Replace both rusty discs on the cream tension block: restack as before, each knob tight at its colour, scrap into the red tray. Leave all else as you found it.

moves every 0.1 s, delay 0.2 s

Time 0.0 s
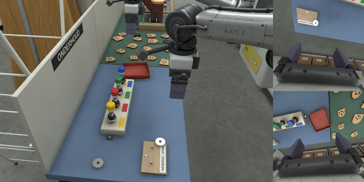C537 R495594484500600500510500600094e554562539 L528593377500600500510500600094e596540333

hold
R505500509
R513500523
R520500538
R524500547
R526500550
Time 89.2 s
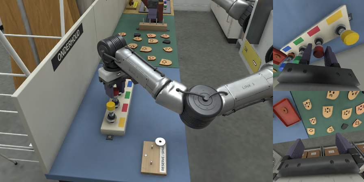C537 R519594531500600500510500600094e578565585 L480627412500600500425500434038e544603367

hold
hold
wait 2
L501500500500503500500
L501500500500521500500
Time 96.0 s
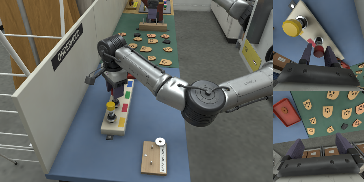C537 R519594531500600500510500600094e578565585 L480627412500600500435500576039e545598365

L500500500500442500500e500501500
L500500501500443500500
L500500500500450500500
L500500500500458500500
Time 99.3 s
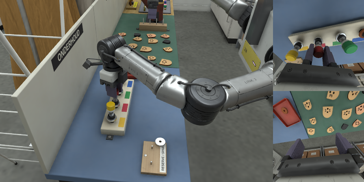C537 R519594531500600500510500600094e578566585 L480628412500600500555500583028e545596364

L502499499500559499500e500494499
L502499499500559499500
L501499499500558500500
L501499499500558500500
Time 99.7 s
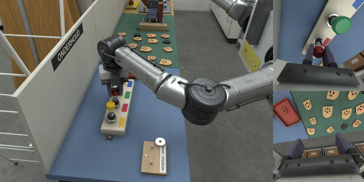C537 R519594531500600500510500600094e578566585 L480628412500600500599500515028e545596364

L501499499500559500500
L501499499500559500500e500495499
L501499499500558500500
L500499499500558500500
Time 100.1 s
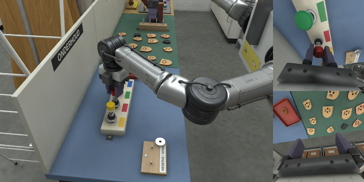C537 R519594531500600500510500600094e578566585 L480628412500600500577500437028e545595364

L500499499500559500500
L500499499500558500500
L500499500500549500500
L500499500500528500500
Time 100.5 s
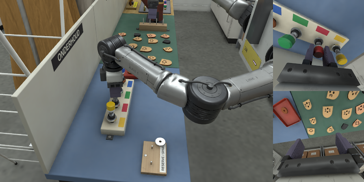C537 R519594531500600500510500600094e578565585 L480628412500600500494500400028e545594364

Le500495499
hold
L500499500500500500500
hold
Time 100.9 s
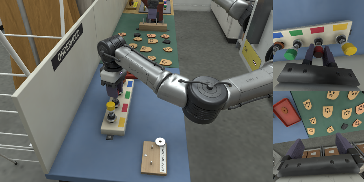C537 R519594531500600500510500600094e578565585 L480628412500600500460500408028e545594364

L500499500500500500511
hold
hold
hold
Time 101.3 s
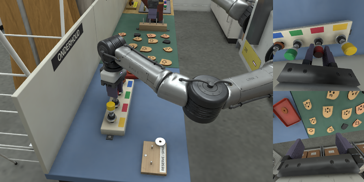C537 R519594531500600500510500600094e578566585 L480628412500600500460500408028e545593364

hold
hold
L500500500500492500500
L500500500500472500500
